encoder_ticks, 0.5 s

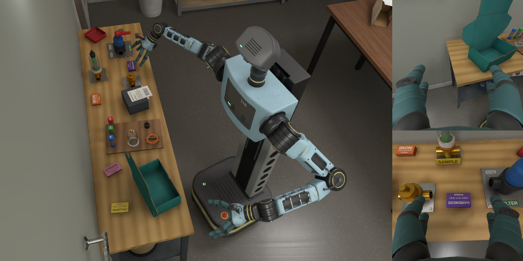R joints -31 42 67 72 73 -68 43, 257 -751 87, 62 -18 -76, -29 -96 -1, 112, tips 19 -66 131, 19 66 131, -19 66 131, -19 -66 131. L joints -49 38 34 134 84 -39 51, 407 304 163, 77 -45 -45, -50 -87 0, 112, tips 19 66 131, 19 -66 131, -19 -66 131, -19 66 131. Torso joints 720. Base. Camera 768 670 1470, -32 -48 -82, -86 50 5
1700,2521,2812,2870,2876,1274,2541,112,19,-66,131,19,66,131,-19,66,131,-19,-66,131,1495,2480,2437,3576,3006,1606,2626,112,19,66,131,19,-66,131,-19,-66,131,-19,66,131,720,0,0,2048

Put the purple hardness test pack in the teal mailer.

1715,2527,2795,2845,2871,1293,2528,112,19,-66,131,19,66,131,-19,66,131,-19,-66,131,1494,2480,2437,3577,3005,1606,2626,112,19,66,131,19,-66,131,-19,-66,131,-19,66,131,720,0,0,2048
